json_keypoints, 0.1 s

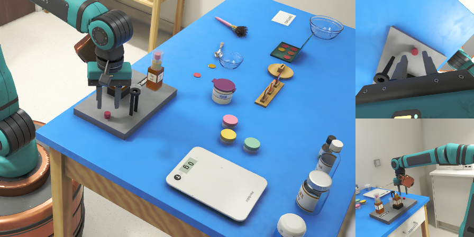R 481 16 73, 0 0 -100, -70 -71 0, 36. Camera 1131 -773 845, -38 69 -62, 82 56 13
{"arm": {"points": [480.7, 16.0, 193.5, 500.4, 35.9, 73.5, 461.2, -4.1, 73.5]}}

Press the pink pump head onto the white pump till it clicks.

{"arm": {"points": [480.8, 16.2, 193.9, 500.2, 35.8, 73.8, 461.2, -4.3, 74.0]}}
